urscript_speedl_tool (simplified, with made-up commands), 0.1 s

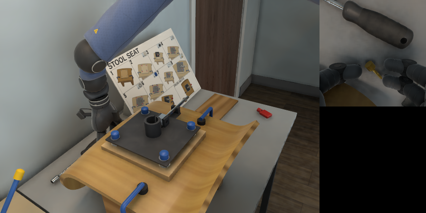R -197 609 700, 6 100 -1, 21 0 98, 34, tips 0 -29 159, 15 27 160, -15 28 160. Base. Camera 625, -4 54 84, 100 7 0

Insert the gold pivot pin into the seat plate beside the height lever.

speedl(in_tool([-0.004, 0.009, 0.031, 0.00, 0.00, 0.00]), a=5)
rq_move(198)
set_thumb([0.000, 0.000, 0.000])
set_index([0.000, 0.000, 0.000])
set_middle([0.000, 0.000, 0.000])
set_base([0.000, 0.000, 0.00])
